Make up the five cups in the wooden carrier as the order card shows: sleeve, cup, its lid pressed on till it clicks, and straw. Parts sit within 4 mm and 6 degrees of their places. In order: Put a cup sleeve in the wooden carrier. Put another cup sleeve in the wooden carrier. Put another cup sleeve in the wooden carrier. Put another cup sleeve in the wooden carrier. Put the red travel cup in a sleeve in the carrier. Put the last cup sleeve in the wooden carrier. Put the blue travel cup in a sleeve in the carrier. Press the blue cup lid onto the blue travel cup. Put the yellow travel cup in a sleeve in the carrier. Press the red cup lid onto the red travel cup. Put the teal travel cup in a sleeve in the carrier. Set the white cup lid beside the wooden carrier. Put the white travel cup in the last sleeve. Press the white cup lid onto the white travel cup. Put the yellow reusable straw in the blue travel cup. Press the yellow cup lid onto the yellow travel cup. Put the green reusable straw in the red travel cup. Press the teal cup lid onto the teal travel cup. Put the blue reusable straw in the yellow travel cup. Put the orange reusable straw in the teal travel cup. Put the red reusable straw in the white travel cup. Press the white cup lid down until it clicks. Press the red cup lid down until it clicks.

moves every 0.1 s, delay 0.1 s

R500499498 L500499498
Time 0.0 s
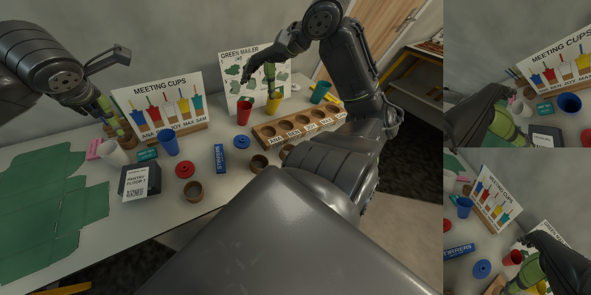C554 R530566361499600500432500573096t515488623i521606624m504606625r487607622l472604602e600568321 L427570324500600499569500427096t515512623i521394624m504394625r487393622l472396602e397538247 E457554

R500496498 L500496498
R500489499e500491500 L500490499e501491501
R500481499e500483500 L500481499e501482501
R500475498e500478501 L500475498e501477501
R500476498e500479501 L500477498e501480501
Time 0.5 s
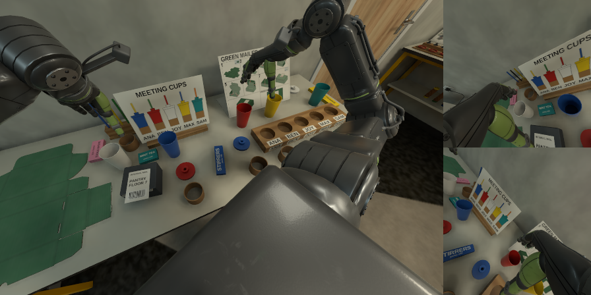C554 R530565361499600500432500573096t515488623i521606624m504606625r487607622l472604602e600567322 L427569324500600499569499427096t515512623i521394624m504394625r487393622l472396602e397537247 E457554

R500479498e500481500 L499479498e501481501
R500480498e500482500 L500481499e501482501
R500482498e500484500 L500482499e501483501
R500485499e500486499 L500485498e500485501
R500491499e501490496 L500491498e499488500
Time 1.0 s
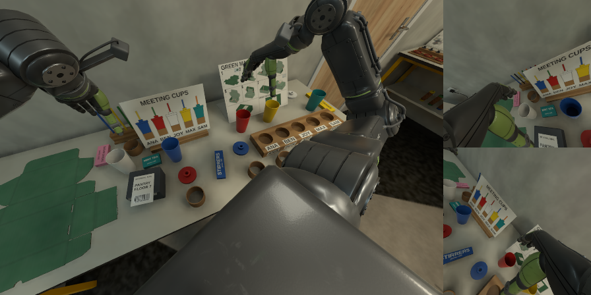C554 R530565361499600500432500573096t515488623i521606624m504606625r487607622l472604602e600566322 L427569324500600499569499427096t515512623i521394624m504394625r487393622l472396602e397537247 E457554

hold
hold
R500499498 L500499498
hold
hold
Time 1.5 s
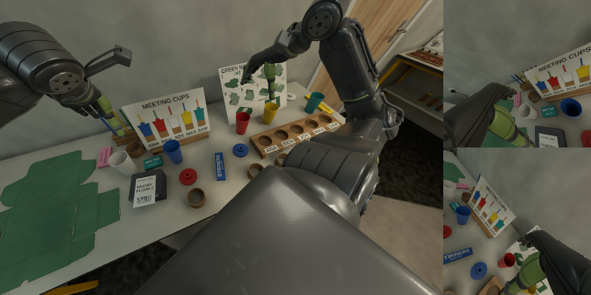C554 R530567361499600500432500573096t515488623i521606624m504606625r487607622l472604602e600568321 L427570324500600499569499427096t515512623i521394624m504394625r487393622l472396602e397538247 E457554

hold
Li501500500r500513502l500503502
Li502500500m501500500r500540494l502524507
Li502500500m502500500r502561468l506556494
Lr503551450l507561465
Lr502524453l504538454
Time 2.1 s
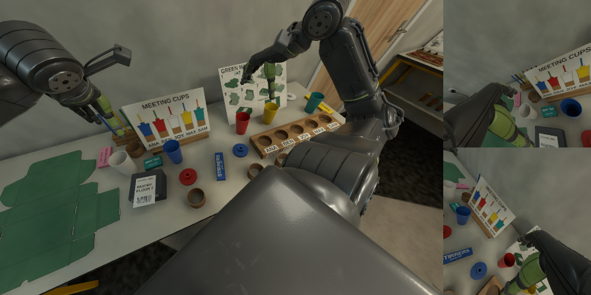C554 R530567361499600500432500573096t515488623i521606624m504606625r487607622l472604602e600568321 L427570324500600499569499427096t515512623i523394624m506394625r489455593l477452596e397538247 E457554

Lr501505474l501510464
Ll500499488
Ll501500497
Lr500500499l501500498
Ri501500500r500487501l500497502
Ri502500500m501500500r500460494l502476507
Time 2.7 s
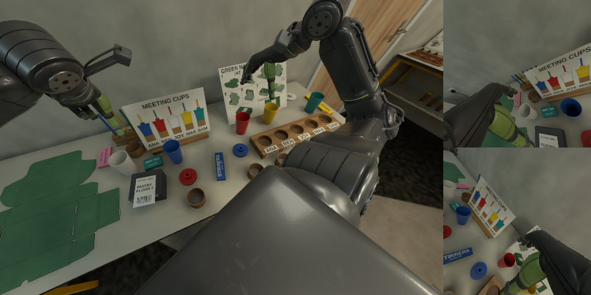C554 R530567361499600500432500573096t515488623i521606624m504606625r487606622l472604602e600568321 L427570324500600499569499427096t515512623i523394624m506394625r490460566l479462561e397538247 E457554

Ri502500500m502500500r502439468l506444494 Ll500499499
Rm502500500r503449451l507439465
Rr502476453l504462454
Rr501495474l501490464
Rl500500488
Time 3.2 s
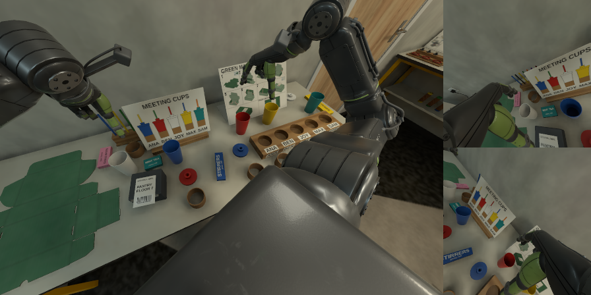C554 R530567361499600500432500573096t515488623i523606624m506606625r490540569l478538565e600568321 L427570324500600499569499427096t515512623i523394624m506394625r490460566l479461560e397538247 E457554

Rl501500498
Rr500500499l501500498 E512500
Rl501500498 E537500
E571500
Rl500501499 E601500
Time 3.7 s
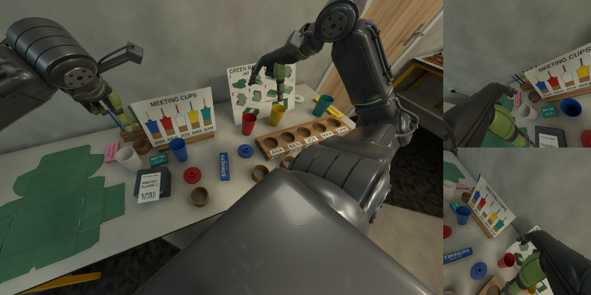C554 R547567356499600500442500582096t515488623i523606624m506606625r490540566l479538561e611568307 L439570333500600499558499419096t515512623i523394624m506394625r490460566l479461560e400538261 E465554

E620500
E622500
E608500
E578500
hold
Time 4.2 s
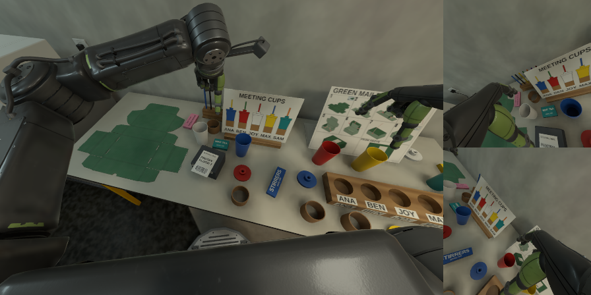C554 R609567310499600500498500600096t515488623i523606624m506606625r490540566l479539560e634568234 L507570352499600499503499400096t515512623i523394624m506394625r490460566l479461560e433538314 E499554

hold
hold
hold
hold
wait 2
B501498503
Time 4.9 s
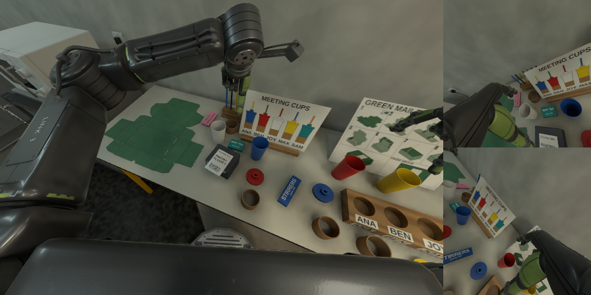C554 R614567303499600500505500600096t515488623i523606624m506606625r490540566l479539560e634568225 L515570351499600499496499400096t515512623i523394624m506394625r490460566l479461560e439538318 E503554

B506490511
B512478523
B519466535
B524458543
B527454548
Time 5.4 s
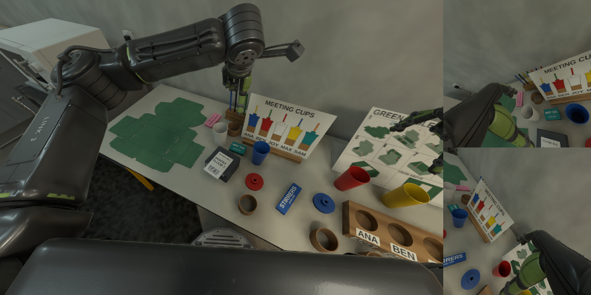C554 R614566303500600501505499600096t515488623i523606624m506606625r490540566l479539560e635568226 L516570352499600500496500400096t515512623i523394624m506394625r490460566l479461560e441538319 E503554

B527454549
B524458546
B520465538
B515474528
B509485516
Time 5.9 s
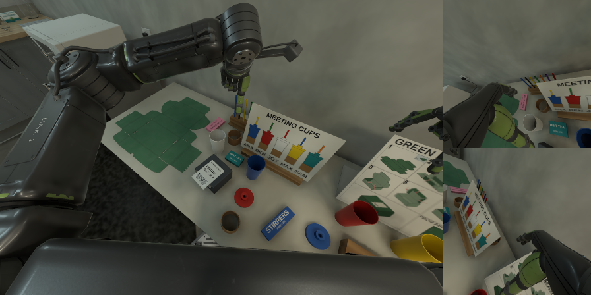C554 R612567303499600500505500600096t515488623i523606624m506606625r490540566l479539560e632567224 L514571351499600499496499400096t515512623i523394624m506394625r490460566l479461560e436538317 E503554

hold
hold
hold
hold
hold
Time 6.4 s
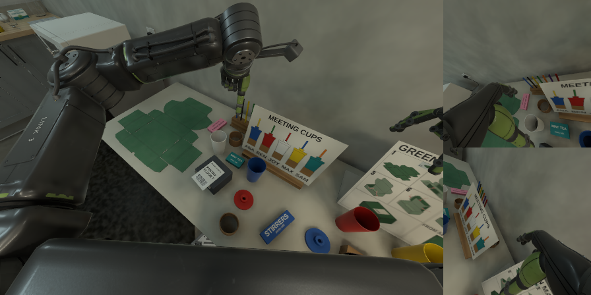C554 R614566303500600501505499600096t515488623i523606624m506606625r490540566l479539560e634568226 L515570351499600500496500400096t515512623i523394624m506394625r490460566l479461560e439538319 E503554

hold
hold
hold
hold
R501497503501498499500 L499501503500501500500
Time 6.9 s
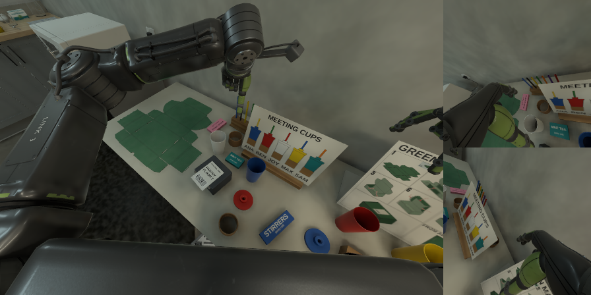C554 R613567303499600500505500600096t515488623i523606624m506606625r490540566l479539560e633568225 L515570351499600499496499400096t515512623i523394624m506394625r490460566l479461560e439538318 E503554

R505496508501496498500 L501503508500502500500
R504497506501497498500e501499504 L501502506
Re499506507
Re498509509
Re498508509
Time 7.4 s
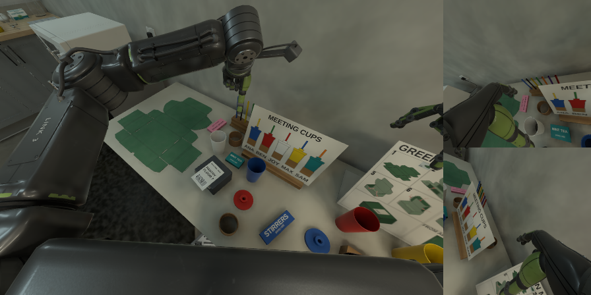C554 R615566305501600501501499600096t515488623i523606624m506606625r490540566l479539560e634568227 L515572353499600499494499400096t515512623i523394624m506394625r490460566l479461560e439539318 E503554

R498499499e498508510
R500506503501497499500t500505501i500492501m500495500e497511506 L499508503500501500500
R504520511502491497500e495517500 L501525510500503500500
R506533519503486495500m500495500 L502539516500504499500
R506540522503484495500t500504500m500495500 L503546517501504499500
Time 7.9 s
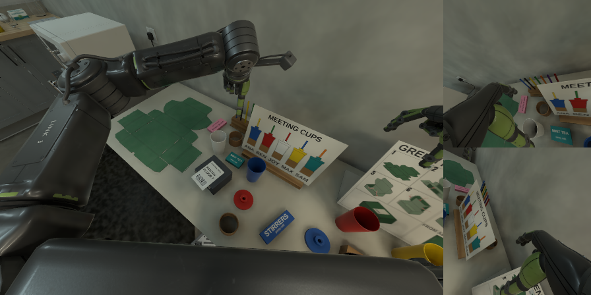C554 R617574311505600504489496599092t515493624i523598625m506601625r490540566l479539560e631576230 L516581358499600499491499400096t515512623i523394624m506394625r490460566l479461560e439544319 E503554

R504542523503484496500t500506501i500498500m500498500l500500499 L502547517501504499500
R502542524503483497500t500503500i501500500m500497500 L502547517501505500500e503522500
R500541524502483498500 L502546517501505500500
R498539525502483498500t500499500l501500500 L502546517500504499500
R496538526502483498500 L502547517500504499500
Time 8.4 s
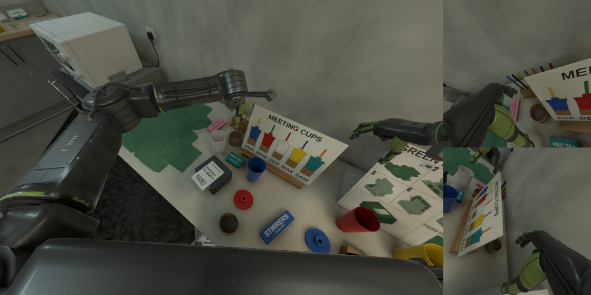C554 R619598325508599510458495590086t515496624i524597625m506597625r490540566l479539559e630581230 L518608368499600499482499402096t515512623i523394624m506394625r490460566l479461560e440558318 E503554

R493537526501483499500 L502547517501504499500
R490535525501483498500 L502546515501504499500
R487534523502483497500 L501543513501503499500e512520496
R483533522502483497500 L500537509501502500500e512516496
R479531520502483496500 L500528504501502500500e510513496
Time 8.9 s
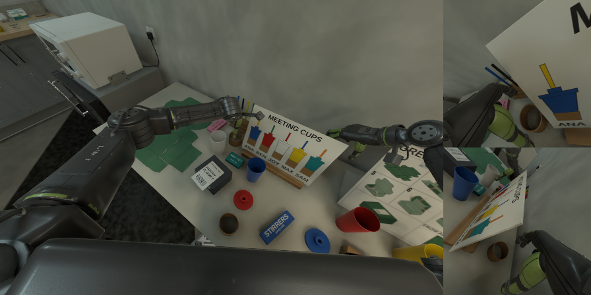C554 R614617337509599513433496574086t515496625i524597625m506597625r490540566l479539559e629581239 L519631375500600500476500403096t515512623i523394624m506394625r490460566l479461560e444569316 E503554

R478530518502485495500 L500518501
R479528515503487495500 L499507500
R483525511502490496500
R489520507502494498500
R495514505501497499500
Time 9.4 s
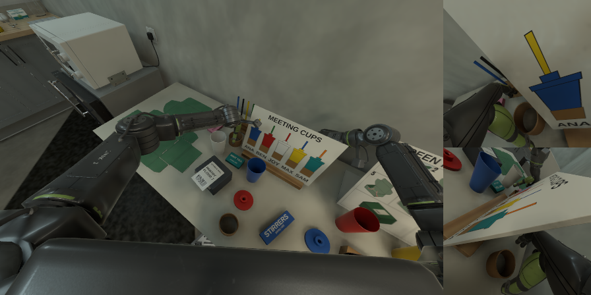C554 R604634346513597519417500555086t515496625i524597625m506597625r490540566l479539559e621592252 L519638376500600500475500403096t515512623i523394624m506394625r490460566l479461560e447573315 E503554

R498509503
R499505501501499499500 Lt500495501i501508501m500505500
hold
R499500499500500500500 Lm500505500
Lt500496500i500501500m500505500
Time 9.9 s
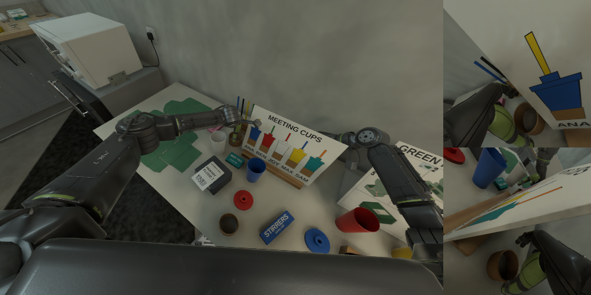C554 R604638347513597520416500554086t515496625i524597625m506597625r490540566l479539559e620594253 L519638376500600500475500403092t515507624i524402625m506399625r490460566l479461560e447573315 E503554

Lt500494501i500502500m500502500r500500499
R499498499 Lt500497500i499500500m500503500r500499500
hold
Li500499500
hold
R498497498 L499498498
Lr500501500
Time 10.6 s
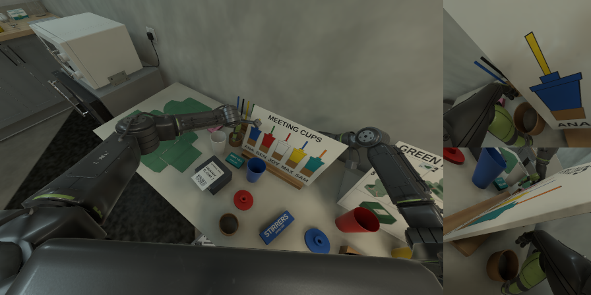C554 R604637347513597520416500554086t515496625i524597625m506597625r490540566l479539559e620594253 L519638376500600500475500403086t515503624i524402625m506403625r490459566l479461560e447573315 E503554

L498498499
hold
hold
R503500500 L499505497499500500500
R506502502 L499512495
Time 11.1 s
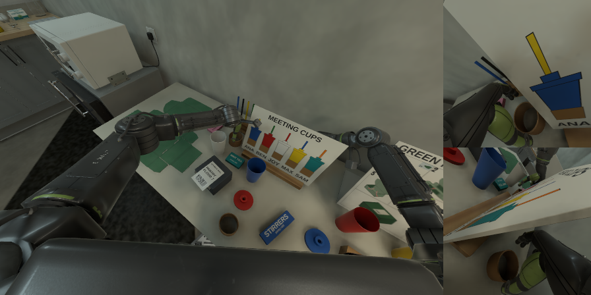C554 R605638347513597520416500554086t515496625i524597625m506597625r490540566l479539559e620594253 L519639376500600500475500403086t515503624i524402625m506403625r490460566l479461560e447574315 E503554

R504506501 L499515496
R500509500 L499513498t500493500i500506500m500506500
R499513499 L499508499t500487500i500512500m500512500
R499515499 Lt500487500i500512500m500512500
R499509499 Lt500498500i500501500m500501500
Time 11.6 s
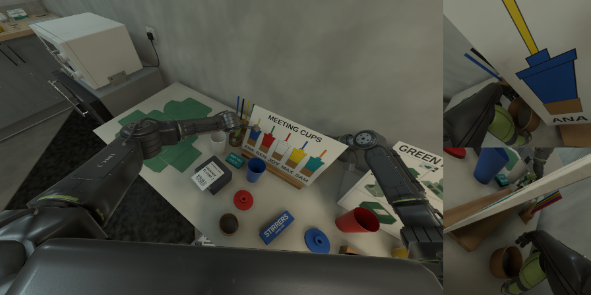C554 R606644348513597520416500554086t515496625i524597625m506597625r490540566l479539559e618596253 L519645375500600499475499403066t515494624i524412625m506413625r490460566l479461560e448577314 E503554

R499502499 Lt500494500i500501500m500501500r500499499l500500499
Lt500488500i499504500m500504499r500500497l501500497
Rt500511500i500488500m500488500 Lt500485499i499507500m500507499
Li499507500r500500497
Rt500510500i500489500m500488500 Lt501485499i500510500m500509499r500500497l501500498
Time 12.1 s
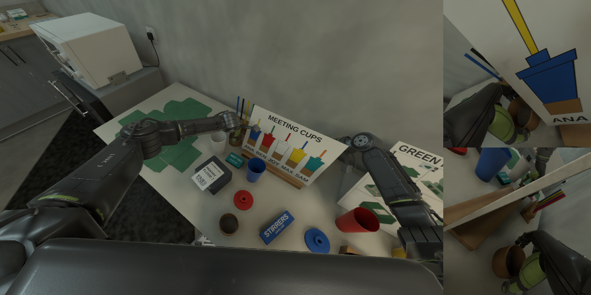C554 R606645348513597520416500554069t515504625i524588625m506588625r490540566l479539559e618596253 L519645375500600500475500403064t515491624i523412625m506412625r490460563l479461557e448577314 E503554

Rt500503500m500495500 Lr500500497l501500498
Rt500501500i499499500m500499500 Lr500500497l500500498
Rt500508500i499497500m500498499r500501498l500500499 Lr500500497l500500498
Rt500514500i499495500m500495499r500500497l500500497
Rt500515500i500493500m500494499 Lr500499498l500499498
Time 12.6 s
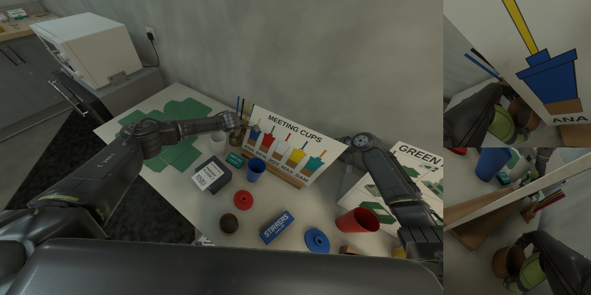C554 R606645348513597520416500554065t515506625i524586625m506586625r490540565l479539558e618596253 L519645375500600500475500403063t515491624i524413625m506413625r490460559l479461554e448577314 E503554

R499492499t501515499i500492499m500492499r500500497l501500497 L499491499
R499480499i500491500r500500497 L498479499
R498467499500502501500i499492500l501501498 L497464499r500499498l500499499
R497457500499504501500r500500497l500501498 L496453498e489475507
R494453502498508501500 L494447498e490471508
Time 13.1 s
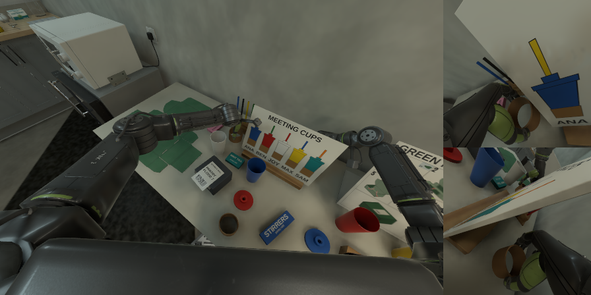C554 R605632348513597519417500556063t515507624i524585625m506585625r490540561l479540554e621592254 L518631375500600500475500403063t515491624i524413625m506413625r490459557l478459552e444570316 E503554

R490453504497513502500r500501497l500500498 L490445498r499498499l500499499e486472505
R487456507497515503500 L485450496e483475503
R485461511497516503500r500501498l500501498 L479460493
R483462514497517503500 L481472486
R482460517497516503500 L489484476
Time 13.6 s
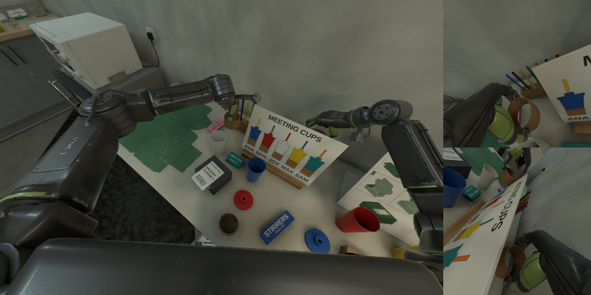C554 R599609353512599510436500577063t515507624i524585625m506585625r490541557l479541552e621586262 L510607372500600500475500403063t515491624i524413625m506413625r490457556l478458551e433558317 E503554

R480458518498516503500r499501499l500501499 L502490466
R479456518498516503500 L515490458
R478455514499515503500 L519492456e508496502
R477455509499515503500r500502499 L514495460e508496502
R475455502499515504500 L506501469e505499501
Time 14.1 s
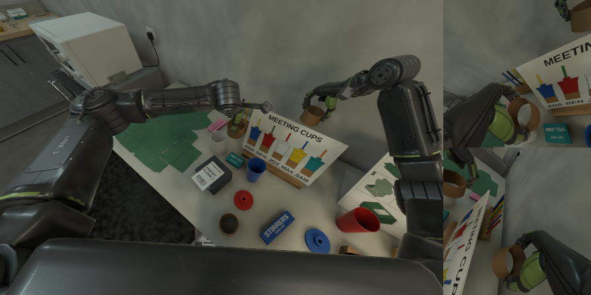C554 R589588361508600504459500591063t515507624i524585625m506585625r490542556l478542551e616581276 L516603353500600500475500403063t515491624i524413625m506413625r490457556l478458551e433556317 E503554

R473455495499516504500 L502507480e502505500
R474460490499516504500 L500509489
R475468487499514504500e493484515 L499508495
R480479486499512503500e500484507 L500504497
R487493488500508502500e503493500 L500502497
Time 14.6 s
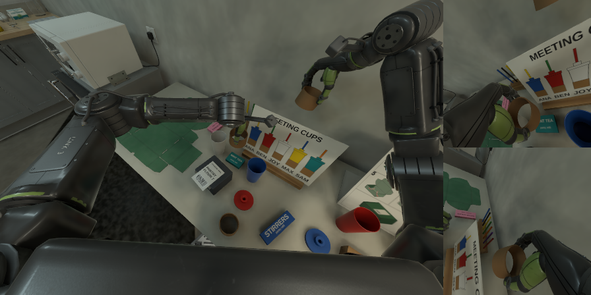C554 R574567357501600500488500599063t515507624i524585625m506585625r490543556l478542551e611571289 L518607345500600500475500403063t515491624i524413625m506413625r490457556l478458551e434558317 E503554

R493502492500504501500e502499498 Lt502485499i499509500
R496502497500502501500
hold
hold
hold
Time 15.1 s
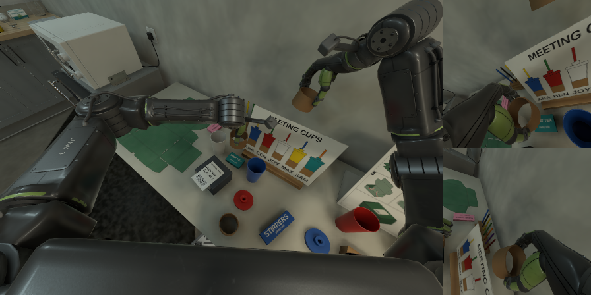C554 R572568355500600501493499600063t515507624i524585625m506585625r490543556l478542551e611571288 L517608345500600499475499403063t516491624i524413625m506414625r490457556l478458551e434558317 E503554

B498499498
B492494491
B484488482
R503498495500500500500 B476483472
B468478464
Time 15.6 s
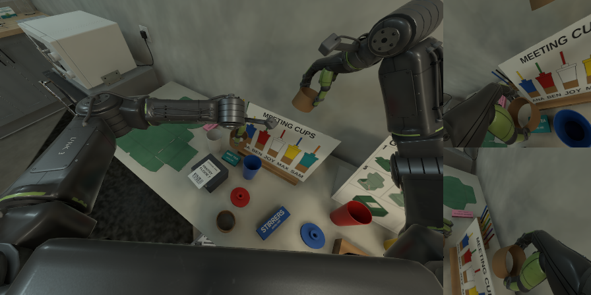C554 R573568354500600500492500600063t515507624i524585625m506585625r490543556l478542551e613571286 L518608344500600499475499403063t516491624i524413625m506414625r490457556l478458551e435558315 E503554

B461473456
B455469450
B451466445
B447464441
B445464438
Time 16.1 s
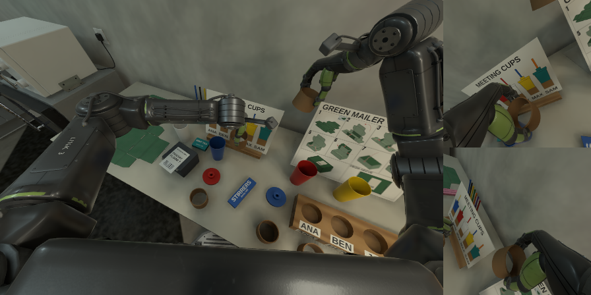C554 R573568355500600500492500600063t515507624i524585625m506585625r490543556l478542551e612571287 L518608345500600499475499403063t516491624i524413625m506414625r490457556l478458551e434558316 E503554

B445464438
Lt500485499 B446464439
B448465442
R497499500 B451467445
B456470450
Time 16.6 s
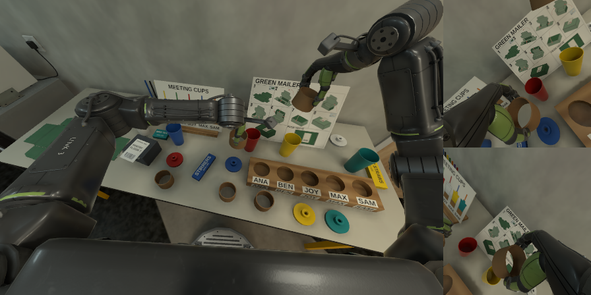C554 R572568355500600500492500600063t515507624i524585625m506585625r490543556l478542551e610571289 L517608345500600500475499403063t516491624i524413625m506414625r490457556l478458551e433558317 E503554

L498499500 B462473457
L497499501500500499500 B468478464
B476483473
B485489482
B493495492
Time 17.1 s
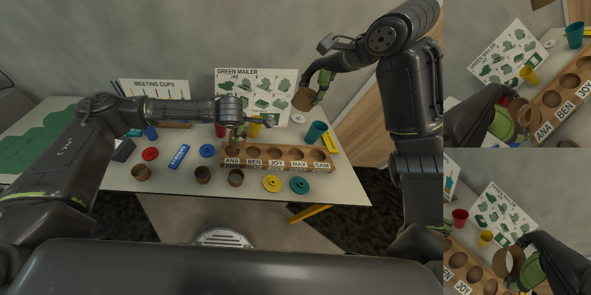C554 R572568356500600500492499600063t515507624i524585625m506585625r490543556l478542551e610571291 L516607346500600500475500403063t516491624i524413625m506414625r490457556l478458551e432559319 E503554

Rt500514500i500493500
hold
hold
hold
hold
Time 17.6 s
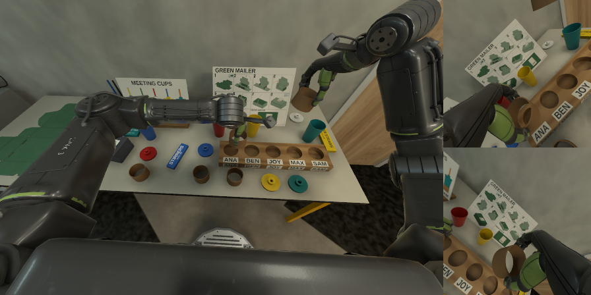C554 R572569355500600500492500600063t515507625i524585626m506585625r490543556l478542551e612571288 L517608345501600499475499403063t516491624i524413625m506414625r490457556l478458551e434559316 E503554

hold
L499499499
hold
hold
R506499499499498499500e506494496 L503493501499501500500
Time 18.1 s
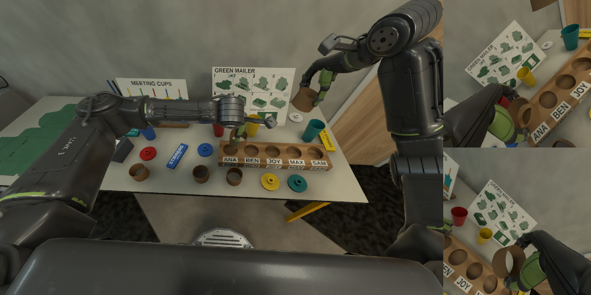C554 R572568355500600500492500600063t515507625i524585626m506585625r490543556l478542551e611571288 L518608345500600500475500403063t516491624i524413625m506414625r490457556l478458551e434559317 E503554

R514502498498496497500e513490490 L508489503497503501500
R522516497497495496500e515497484 L517501506495505502500
R527531497496493495500 L523518510493507502500
R529540498496493495500 L528529513491508503500
R528542499496493495500 L530534515491508504500t499485499i499508500m501507500
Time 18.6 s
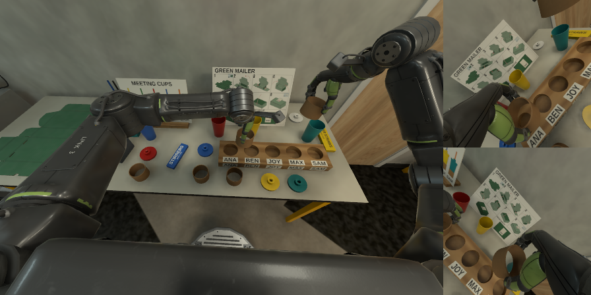C554 R584578355507600495483506598063t515507625i524585626m506585625r490543556l478542551e618570282 L526611349497599490467490406063t516491624i524413625m506414625r490457556l478458551e441559318 E503554

R528543498496493494500 L526533513493508503500
R528543497496493494500e506513482 L520530509494506502500
R528542497497493494500e504513484 L512525505496504501500
R527542498497492494500 L506519502499502501500
R527543498497493494500 L502512501500501500500
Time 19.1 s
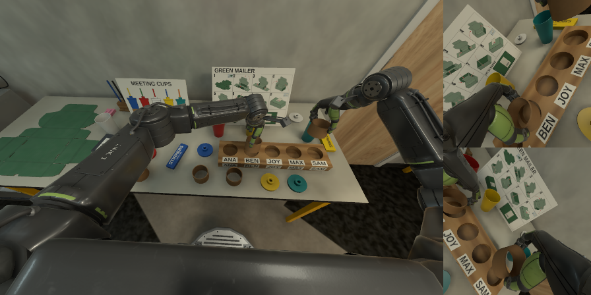C554 R602605354520597489470517594063t515507625i524585626m506585625r490543556l478542551e622577269 L537629355490597478457476413063t514491624i524413625m507413626r490457556l478458551e460567316 E503554

R526543498497493494500 L500507500t502485499m500508499
R524542498498494495500 L499503499
R520540498499495495500 L499501499
R513532497499496496500
R506523498
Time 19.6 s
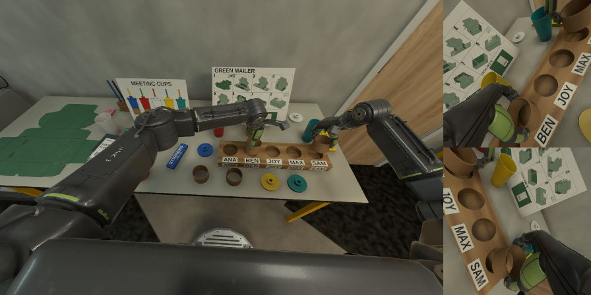C554 R615628353530595487462524589063t515507625i524585626m506585625r490543556l478542551e622582265 L538631355490597478457476413063t515491624i524413625m507413626r490457556l478458551e460569315 E503554

R501511499
R499502499
Rt502515499
hold
hold
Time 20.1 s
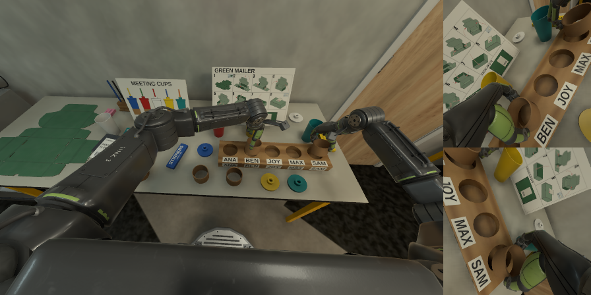C554 R615631353530594487462524589063t515507625i524585626m506585625r490543556l478542551e622583264 L538631355490597478457476413063t515491624i524413625m507413626r490457556l478458551e461569315 E503554

L497500499501500501500
L496501500
L496505500
L498508499
Rt500514499 L500506501
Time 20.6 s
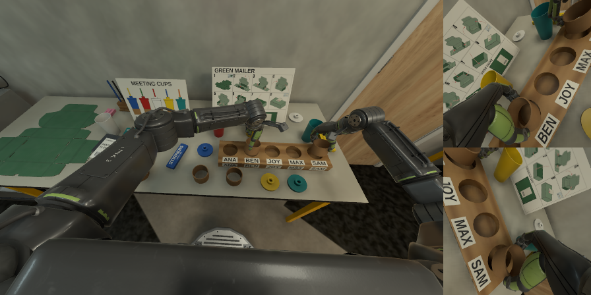C554 R615631353530594487462524589063t516507625i524585626m506585625r490543556l478542551e622583264 L537634355489597479457476413063t515491624i524413625m507413626r490457556l478458551e460570315 E503554

L502502503501501500500t502485499m499508499
L502500503502501499500
L500500503504500498500
L498502500506499497500
L497504496508500496500
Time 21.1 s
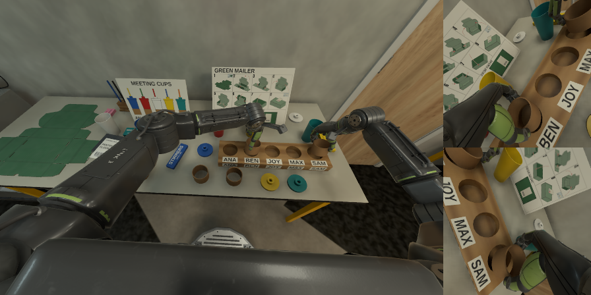C554 R615631353530594488462524589063t516507624i524585626m506585625r490543556l478542551e622583264 L538635357491598485456482412063t516492624i524414625m506414625r490457556l478458551e460571315 E503554

L496506494509500495500e486504501
L495508493510500495500
L496511493508500495500
L497513493506500496500
L497509495
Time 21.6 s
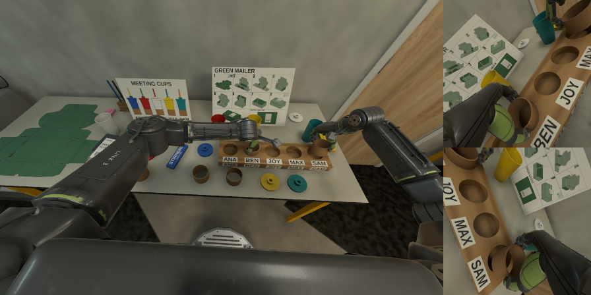C554 R615631353530594487462524589063t516507624i524585626m506585625r490543556l478542551e622583264 L536641355499600500455500411063t516492624i523414625m505414625r490457556l478458551e452575314 E503554

hold
hold
hold
Lt500492500i500504500m500503500
Lt500501500i500501500m500501500
Lt500502500i500498500m500498500
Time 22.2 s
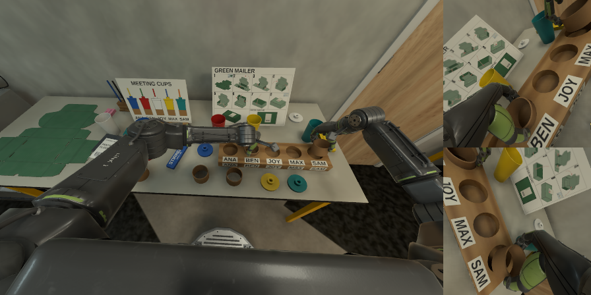C554 R615631353530594487462524589063t516507624i524585626m506585625r490543556l478542551e622583264 L536642354499600501455500411064t516492624i524412625m505413626r490457556l478458551e452576314 E503554

Lt500504500i500496500m500496500
Lt500510500i500491500m500492500r500501502l500501501
Lt499508500i500492500m501492500r501503503l501503503
Rt499514500 Li500497500m501496500r500502506l500501504
Li500501500r500501504l500501503
